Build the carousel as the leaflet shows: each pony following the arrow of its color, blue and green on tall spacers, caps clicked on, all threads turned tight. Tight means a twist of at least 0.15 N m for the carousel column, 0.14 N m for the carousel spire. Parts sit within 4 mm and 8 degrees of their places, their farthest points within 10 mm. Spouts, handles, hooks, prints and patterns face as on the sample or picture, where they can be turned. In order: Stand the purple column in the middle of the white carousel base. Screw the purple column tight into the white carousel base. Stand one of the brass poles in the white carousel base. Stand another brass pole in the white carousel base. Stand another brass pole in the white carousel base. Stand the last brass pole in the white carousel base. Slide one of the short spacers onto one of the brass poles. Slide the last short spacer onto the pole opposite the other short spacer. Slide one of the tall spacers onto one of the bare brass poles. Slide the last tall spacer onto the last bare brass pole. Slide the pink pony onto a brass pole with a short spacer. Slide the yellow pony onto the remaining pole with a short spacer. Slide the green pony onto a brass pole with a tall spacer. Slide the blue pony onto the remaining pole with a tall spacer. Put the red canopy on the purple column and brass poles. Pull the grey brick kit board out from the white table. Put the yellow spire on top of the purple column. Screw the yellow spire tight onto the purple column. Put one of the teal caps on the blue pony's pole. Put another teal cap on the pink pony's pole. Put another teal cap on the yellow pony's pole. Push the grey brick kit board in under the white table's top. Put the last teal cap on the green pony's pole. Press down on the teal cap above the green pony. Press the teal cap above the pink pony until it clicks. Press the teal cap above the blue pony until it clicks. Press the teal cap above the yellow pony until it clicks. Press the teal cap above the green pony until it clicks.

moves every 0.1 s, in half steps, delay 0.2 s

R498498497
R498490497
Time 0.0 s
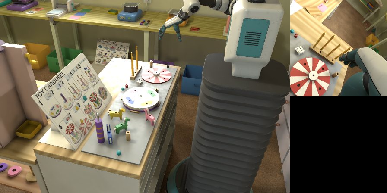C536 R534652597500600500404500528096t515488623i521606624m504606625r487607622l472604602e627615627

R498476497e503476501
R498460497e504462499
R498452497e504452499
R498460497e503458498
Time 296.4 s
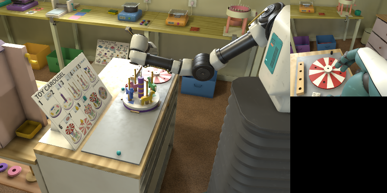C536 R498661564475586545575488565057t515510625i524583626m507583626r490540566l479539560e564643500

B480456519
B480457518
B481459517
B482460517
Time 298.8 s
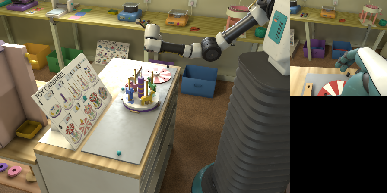C536 R504663598467587537555486582057t515510625i524583626m507583626r490540566l479539560e583646547

R510520501502464489500
R510520501501464490500
R511518502501466487500
R511520502501466487500
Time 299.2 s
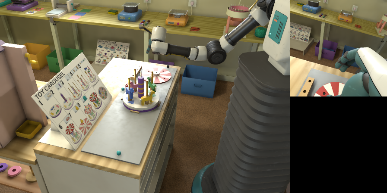C536 R506668598466589529531482593057t515510625i524583626m507583626r490540566l479539560e591652550

R509520503502464489500
R509520503501464490500
R509518503499464488500
R510518501501464487500
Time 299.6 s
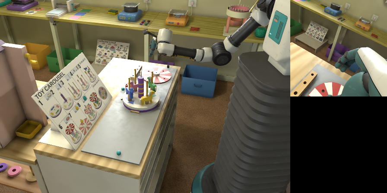C536 R508673599467592521505479598057t515510625i524583626m507583626r490540566l479539560e600655555

R511520502502464489500
R511520502501464490500
R509520503499464488500
R508520502501464487500
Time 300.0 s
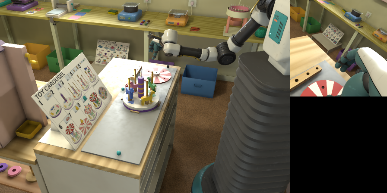C536 R510678600471595514478479595057t515510625i524583626m507583626r490540566l479539560e607657561

R508520502502464489500
R508518502502466489500
R508520502501466487500
R507520503499464488500
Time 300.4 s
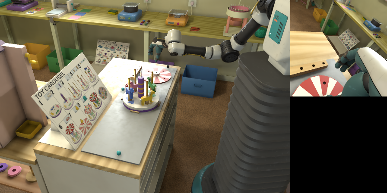C536 R511683600477597508452482586057t515510625i524583626m507583626r490540566l479539560e614657568

R508520502501464490500
R508518502501464490500
R508520502501466487500
R507520503501466487500
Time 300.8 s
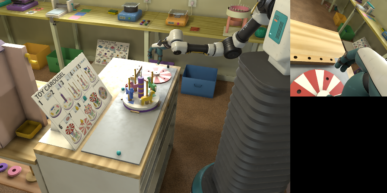C536 R513688601484599503430487570057t515510625i524583626m507583626r490540566l479539560e618654575

R507520500499464488500
R507518500501464490500
R507520500502464489500
R506526501502466489500
